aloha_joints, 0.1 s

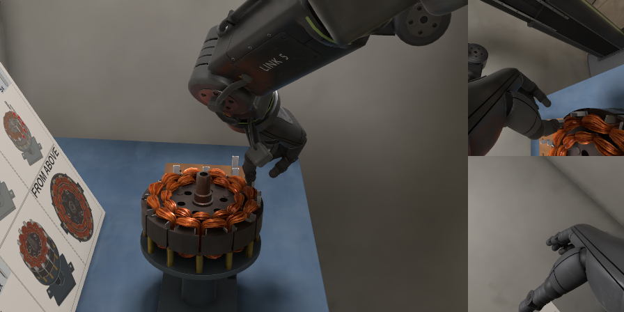R joints 4 0 -7 103 44 -14 50, 586 -83 389, 58 81 12, 81 -58 5, 81, tips 13 -10 103, 18 89 104, 3 90 105, -11 90 102, -24 88 86. L joints 71 56 -114 103 121 -45 -131, 353 172 174, 23 -31 -92, 81 59 1, 11, tips 11 -22 104, 13 -56 106, 6 -36 62, -9 -34 56, -18 -33 50. Torso joints 915. Base. Camera 364 899 572, 3 -89 -46, -100 -7 6
[1.232, 0.985, -1.988, 1.806, 2.106, -0.791, -2.294, 0.14, 0.011, -0.022, 0.104, 0.013, -0.056, 0.106, 0.006, -0.036, 0.062, -0.009, -0.034, 0.056, -0.018, -0.033, 0.050, 0.078, 0.000, -0.130, 1.802, 0.768, -0.243, 0.881, 1.00, 0.013, -0.010, 0.103, 0.018, 0.089, 0.104, 0.003, 0.090, 0.105, -0.011, 0.090, 0.102, -0.024, 0.088, 0.086, 0.915, 0.000, 0.000, 0.000]

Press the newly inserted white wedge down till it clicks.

[1.258, 1.000, -1.993, 1.845, 2.082, -0.785, -2.247, 0.13, 0.015, -0.023, 0.105, 0.013, -0.056, 0.106, 0.005, -0.036, 0.063, -0.009, -0.034, 0.055, -0.018, -0.033, 0.050, 0.078, -0.001, -0.129, 1.804, 0.767, -0.245, 0.882, 1.00, 0.013, -0.010, 0.103, 0.018, 0.089, 0.104, 0.003, 0.090, 0.105, -0.011, 0.090, 0.102, -0.024, 0.088, 0.086, 0.915, 0.000, 0.000, 0.000]
